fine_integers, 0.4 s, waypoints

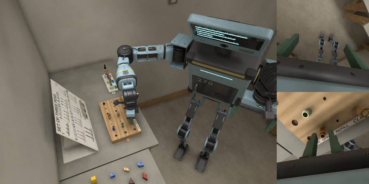R 474 -350 68, 0 0 -100, -85 -53 0, 27. L 483 193 412, 0 0 -100, 0 -100 0, 110. Base. Camera 1069 91 988, -61 -40 -68, -53 85 -2
47369,-34969,6788,27470,-15217,-49,2729,48346,19325,41235,31384,9,-16,11000,0,0,0

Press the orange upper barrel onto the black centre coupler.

47440,-35033,5120,27476,-15224,-32,29,48360,19318,41234,31385,9,-18,11000,-4,-16,-1
